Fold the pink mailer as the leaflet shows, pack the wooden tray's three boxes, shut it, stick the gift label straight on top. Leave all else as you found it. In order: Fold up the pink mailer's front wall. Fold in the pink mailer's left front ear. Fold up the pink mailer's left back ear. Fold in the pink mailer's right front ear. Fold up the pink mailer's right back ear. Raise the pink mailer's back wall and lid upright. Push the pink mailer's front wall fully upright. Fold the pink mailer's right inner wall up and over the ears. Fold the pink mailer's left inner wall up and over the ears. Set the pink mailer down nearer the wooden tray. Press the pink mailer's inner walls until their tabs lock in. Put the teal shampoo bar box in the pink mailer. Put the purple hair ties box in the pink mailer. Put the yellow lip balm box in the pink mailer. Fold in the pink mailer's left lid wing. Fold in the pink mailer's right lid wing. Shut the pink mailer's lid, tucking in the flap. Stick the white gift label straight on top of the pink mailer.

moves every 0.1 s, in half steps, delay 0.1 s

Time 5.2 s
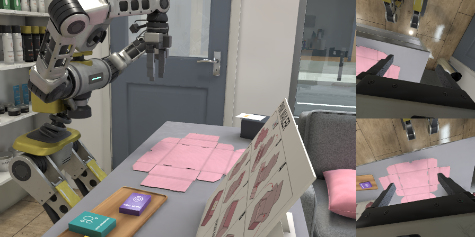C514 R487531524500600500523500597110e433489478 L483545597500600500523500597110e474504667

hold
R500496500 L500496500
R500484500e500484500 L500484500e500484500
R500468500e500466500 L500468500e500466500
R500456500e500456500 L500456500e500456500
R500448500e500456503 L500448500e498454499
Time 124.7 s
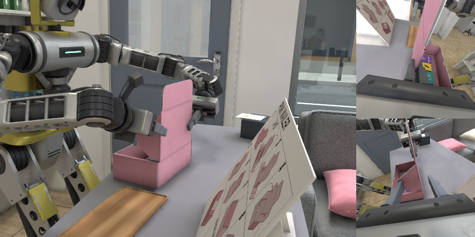C514 R490554444540542582590500456061e398541414 L512564485460543419410499544006e500532593

R521500532
R516500528500500500487
R515500527
R516500525501502498481
R517500521
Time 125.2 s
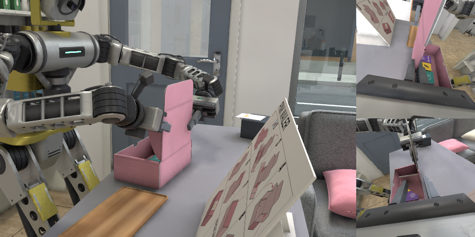C514 R495555453540542582590501456041e402543415 L512564485460542418410499544006e500532593

R515500517500500500490
R513500510500500500492
hold
hold
R502500501500500500493
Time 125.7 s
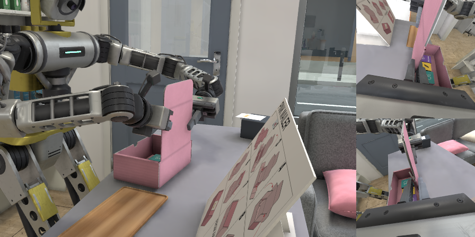C514 R498555456540541582590500456014e405543416 L512564485460542419410499544006e500532593

R502500501500500500493
R502500501500500500495
hold
hold
hold
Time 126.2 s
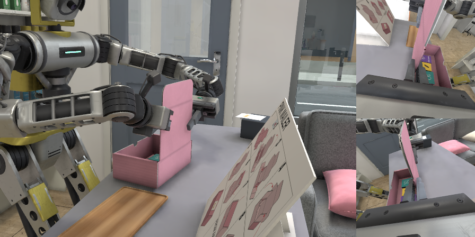C514 R498555456539541582590500457007e405543417 L512564485459542419411499545006e500532593

L500502516499498502528
L504504534499498502540
L515504555499498502540
L525496565499498502490e493488548
L523472571e492478552
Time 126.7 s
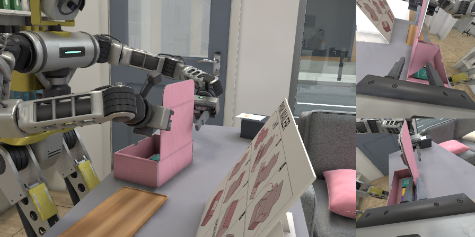C514 R498555456539541582590500457006e406543417 L513565492459541419410499544055e499533598

R500500497497502498500 L514442567500500500477
R490502503493502487500 L497422543
R478506508488502473500 L483412515502500501483
R473508512483500466500 L471410488
R474506513483500466500 L464418474501500498500
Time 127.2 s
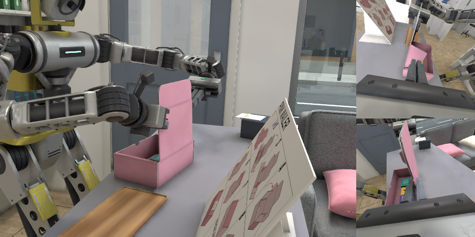C514 R496555457544540580589489456006e400544416 L514549505460541418410498544000e497525610

R476508511485500468500 L459448468509500489500
R476510511485500468500 L458478467519498479500
R476514511483500466500 L453500466523496475500e506446482
R476514511485500468500 L452510464523496475500e507442472
R479516511486498469500 L450514463523496475500e506440464
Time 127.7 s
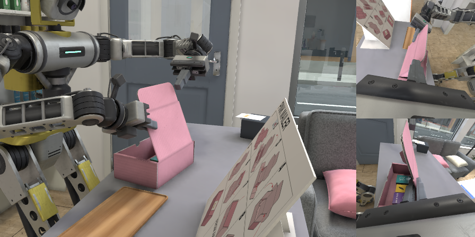C514 R489557460557537574580455461006e387547414 L503537497467555423410505542000e499513607

R480516510487498472500 L450514463523496475500
R484516508488500473500 L447512464524494473500
R485516506490500477500 L448512462524494473500
R490510503496500486500 L450514463523496475500
L451516469521496476500
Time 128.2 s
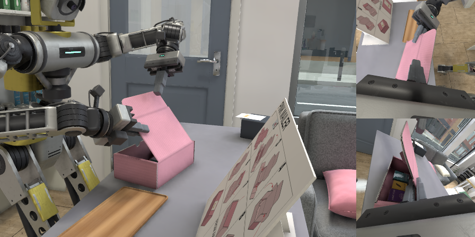C514 R484561463566530569565431468006e377549416 L489541487487577437411519541000e499495593

L454524487514496486500
R500502500502498501500 L459534506
R499504502500498500500 L468542515
R500502500500500497500 L472550513e502504494
R500500500499502494500 L477556510
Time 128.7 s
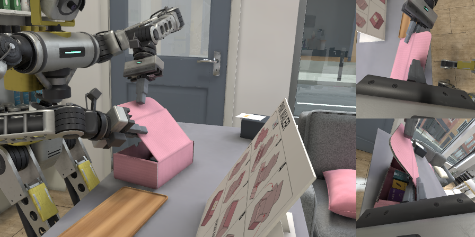C514 R483562463565529570563429470006e376550416 L478548484498583445412525541000e497487583

R500500500501502493500 L485558506
R500502500499502492500 L493558502
R499502502497502490500 L500556500503502502500
R499502502499502489500 L508554496
R499502502500502490500 L513552493
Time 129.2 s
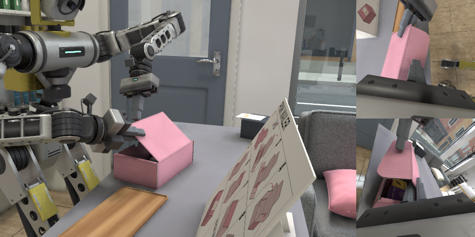C514 R482564464567527569557422475006e373552417 L475561485498583444413525542000e498491580

R500500500501502493500e492502501 L516544492
R499502502499502492500 L518534494e503514490
R495508503497502485500 L512530497
R489514504493500479500 L506530499
R488518506491498475500 L499534502
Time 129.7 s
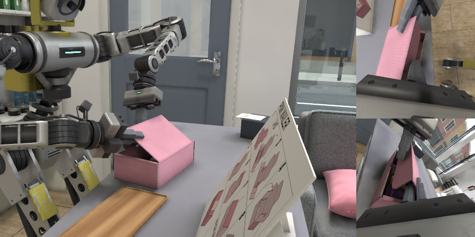C514 R481566464571522567547415478006e370554419 L478570484496584445413524542000e500496577

R488518506491498475500 L496530502
R491512505495498483500 L498520503
hold
L503502500
hold
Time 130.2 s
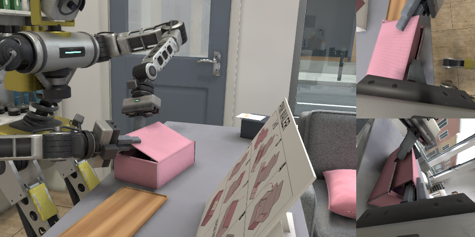C514 R480570464575515565532406485006e366560424 L477575485496584445413524542000e500499576

L500498500
L485486509
L470468515
L476440511
L493422502e486450517
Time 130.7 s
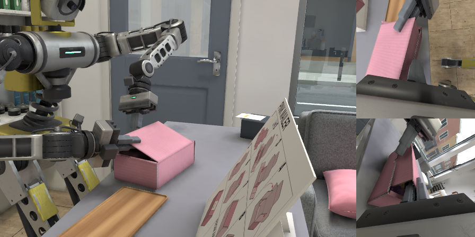C514 R479570465574515565532406485006e366560424 L473572486497584446413524542000e500497577

L520442488
L541476477
L552494472
L553498475
R499500502503500500500 L540520481501504493500
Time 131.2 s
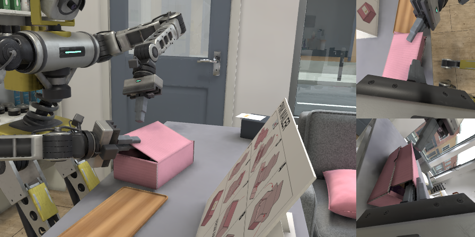C514 R479570465574515566533407485006e367560424 L479560483497584446412524542000e499492579

R499500502499498502529 L526542487500508487500
R503496502481490511500 L513532493500506490500
R506494502462482519526 L506512499
R504498501450480524500
R500506497452480526500
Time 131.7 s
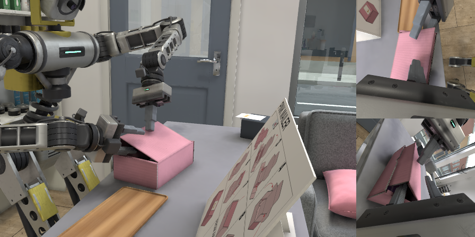C514 R480569465567530568540408501050e371553419 L486566480500584446416529546000e500496576

R495500483469488516500
R489494471
R485486460
R483480454 L497504500
R481470437 L493516502
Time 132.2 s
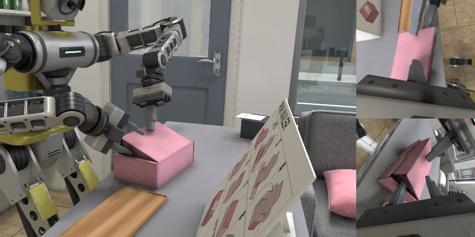C514 R478568460556554563550417526050e376544414 L486566480500584446416529546000e500496576

R478466427 L488532506e501506493
R484478452 L488542506
R494492485 L491538505
L493534505
L495530503
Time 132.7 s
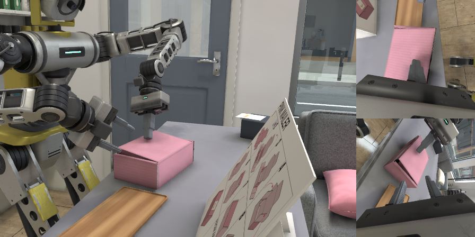C514 R474562447556553563550417526050e371539412 L484573481500584446416529545000e500498575

L496518502
hold
hold
R491500488500526523493 L499474502
R480498477503550545486 L503446505501500498510
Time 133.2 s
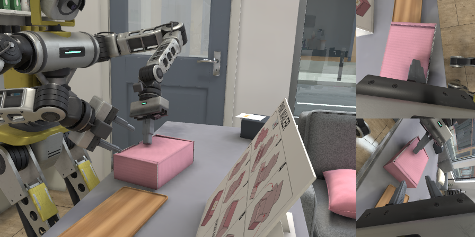C514 R474562447556553563550417526050e371539412 L484576481500584446416529545000e500500574

R475494473506560553500 L537450527494502488506e495468545
R477496471506562553493 L572476551490502480505e499484573
R478496473505562555500 L589488562489502476500e497496584
R477496471505562555493 L590490563488502473503
R477496471506562553500 L589490562488502473500
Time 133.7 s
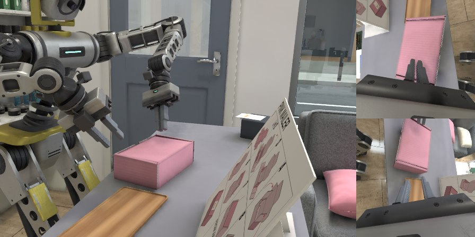C514 R468561440551578537585450486029e369529410 L497567490510580441421542544006e499495588

R478496473506562553493 L590490561488502473504
R478496473507560556500 L589490562488502473500
R477496474505556552500 L589490562489500476500
R486498486502536532500 L589490562489500476500
R494500495 L589490562488502473505
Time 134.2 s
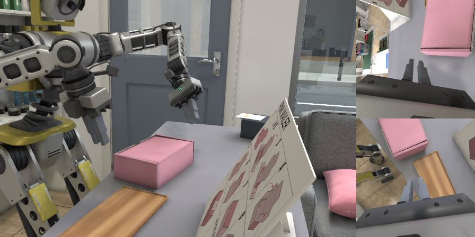C514 R462560433523595520577495437015e382531409 L521564507528568432435565539012e496500611

L589490562488502473500e477530555
L587490561490500474503e480532545
L573492550490500480500e485520529
L554494538492502484500e490502515
L546494531494502485500e498474496
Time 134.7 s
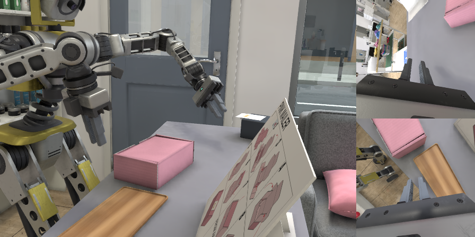C514 R461560432519596519574499432015e384531409 L544562523541553426453582532020e490506623

L557492537494500482503e504444475
L574490551492500478500e506462477
L585486560489500476503e505502494
L586490562489502476500e505530504
L573492553492502478500e506542505
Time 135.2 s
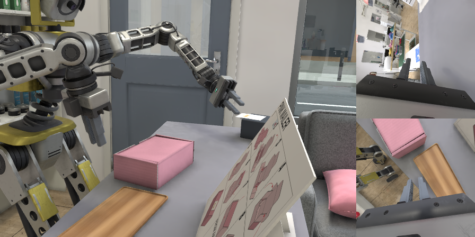C514 R461560432519596519574499432015e384531409 L561559535549538421469592526026e491499620

L539498528496500489500e504524501
Le502510501
hold
L500500500500500500500
hold
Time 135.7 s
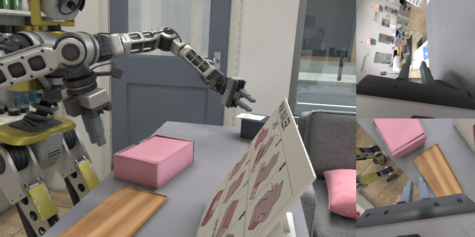C514 R461560432519596519574499432015e384531409 L571559542551530420478595522026e491505621

hold
B499500503
B497500515
B494500533
R502500501 L499500504 B492500548
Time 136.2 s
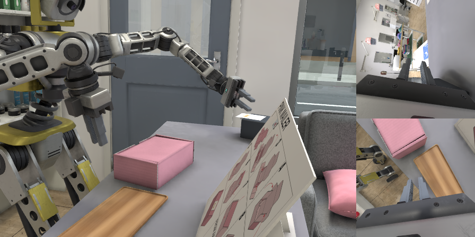C514 R462560433519596519575499434015e385531409 L570558545553530420478595522026e490505623

R503500502 B490500557
L500500503 B490499558
L499500502 B492499551
B494500536
B497500517
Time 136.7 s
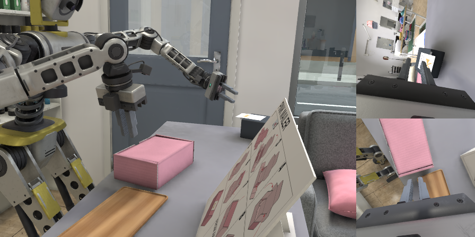C514 R477560451515596522586499450015e407531412 L561558582567530432474595517026e466505642

R498500499 L501500496
L502500494
hold
hold
hold
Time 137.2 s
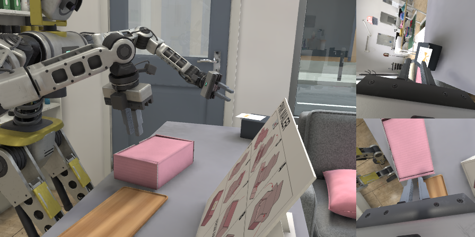C514 R479560453514596523588499452015e409531412 L559559587569530434474595516026e463505644

hold
L498540506500498500500e501536506
L500578510e502570507
L520586498500498500500
L537566476500498500500
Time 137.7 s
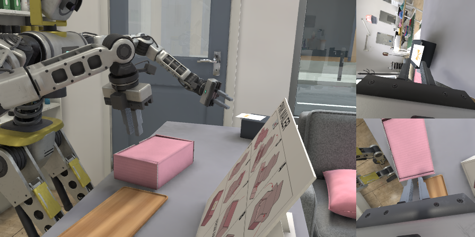C514 R479560453514596523588499452015e410531412 L559569588570530435473595516026e463512645

L525538474
L509512492
L502498501
hold
hold
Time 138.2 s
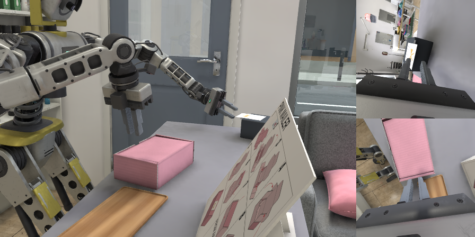C514 R479560453514596523588499452015e410531412 L564576584570530436473595516026e468519639

hold
L510500490500500500496
L522500479500500500492
L525500471
L523500475
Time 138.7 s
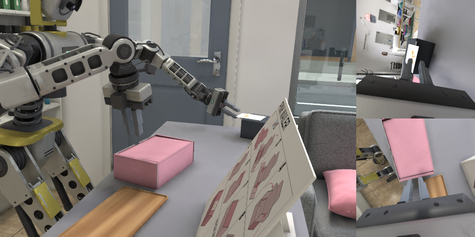C514 R479560453514596523588499452015e410531412 L567576581570530435473595516018e470519636

L515500484
L508500493
hold
hold
L500500500500500500482
hold
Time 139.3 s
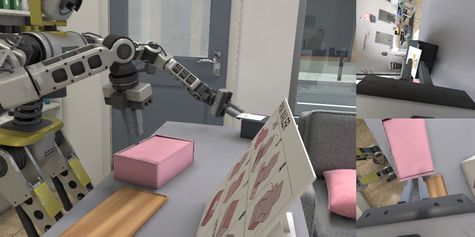C514 R479560453514596523588499452015e410531412 L570576578570530436473595516018e473520632

hold
hold
hold
L499508502
L496502502
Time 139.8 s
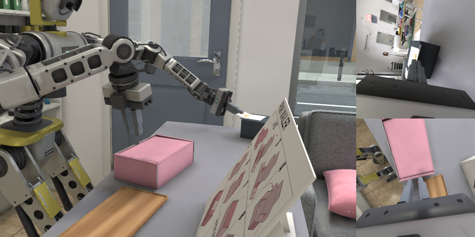C514 R479560453514596523588499452015e410531412 L570574578570529435474596515000e473520632

L489486507
L481466511
L470452519
L465446518
L451444517
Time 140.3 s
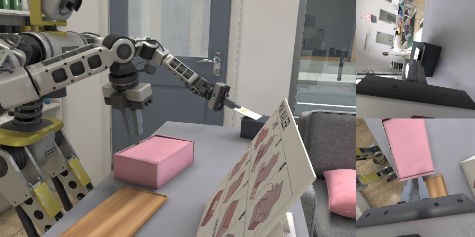C514 R479560453514596523588499452015e410531412 L566568580570530436473595515000e469515637

L437442509
L435462476502500504500
L442486441503500505500
L450498428503500505500
L457502438502500504500
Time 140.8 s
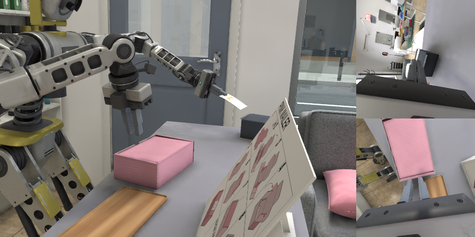C514 R479560453514596523588499452015e410531412 L551557577570532436471594517000e458511649

L464500446502500504500
L461496439502500504500
L452496422502500504500
L444498413501498506500e523534475
L444498410502498507500
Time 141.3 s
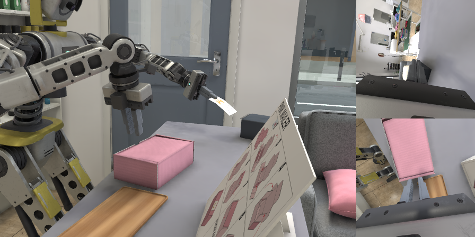C514 R479560453514596523588499452015e410531412 L539557559568537437467592519000e457526649

L442498409503498505500
L441500407503500505500
L441500410502500507500
L441500410504498508500e549512432
L442500409505498507500e552504421
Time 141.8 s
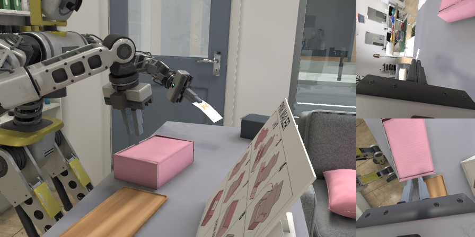C514 R479560453514596523588499452015e410531412 L523557534567543439461590521000e467534637

L442500409503500505500e546508412
L441500410502498507500e540514407
L441500410504498508500
L442500409505498507500
L441500410503500505500
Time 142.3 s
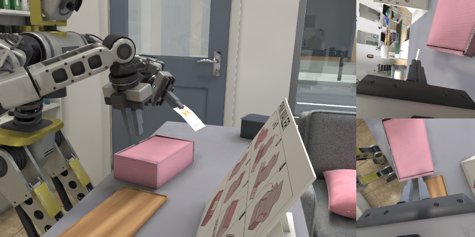C514 R479560453514596523588499452015e410531412 L507557509565549442455586523000e479536612

L441500410503500505500
L441500410503498505500
L441500407502498507500
L439498409502500507500e491468389
L450498428503500505500e496448415
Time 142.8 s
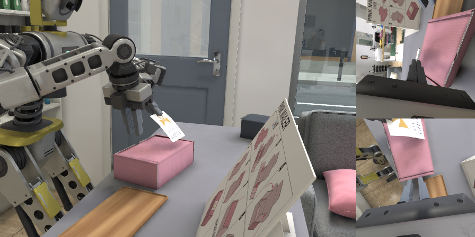C514 R479560453514596523588499452015e410531412 L491557484563555445450583525000e480538581

L476500463e498468460
hold
hold
hold
L494534501e499508502
